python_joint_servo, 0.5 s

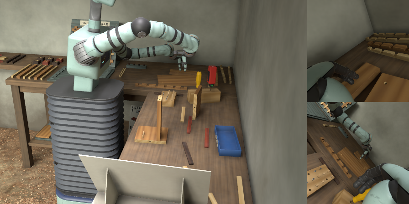R joints 125 33 -127 69 -7 63 73, 538 18 283, -2 12 -99, -17 98 12, 45, tips 13 10 104, 18 68 106, 4 68 105. L joints 10 52 11 90 41 -80 102, 494 598 86, 39 -6 -92, -30 -95 -7, 81, tips 13 8 104, 18 -86 105, 3 -86 105. Torso joints 240. Base. Camera 634 -1811 893, -13 90 -41, 99 15 2
right.servo_j([2.190, 0.582, -2.224, 1.204, -0.118, 1.106, 1.277])
right.gripper.move(0.045)
right.move_thumb(0.013, 0.010, 0.104)
right.move_index(0.018, 0.068, 0.106)
right.move_middle(0.004, 0.068, 0.105)
left.servo_j([0.179, 0.899, 0.195, 1.575, 0.712, -1.390, 1.779])
left.gripper.move(0.081)
left.move_thumb(0.013, 0.008, 0.104)
left.move_index(0.018, -0.086, 0.105)
left.move_middle(0.003, -0.086, 0.105)
torso.move(0.240)
base.move(0.000, 0.000, 0.000)

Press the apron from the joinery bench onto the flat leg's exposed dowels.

right.servo_j([2.190, 0.583, -2.224, 1.206, -0.117, 1.106, 1.277])
right.gripper.move(0.044)
left.servo_j([0.376, 0.910, 0.227, 1.121, 0.611, -1.288, 1.817])
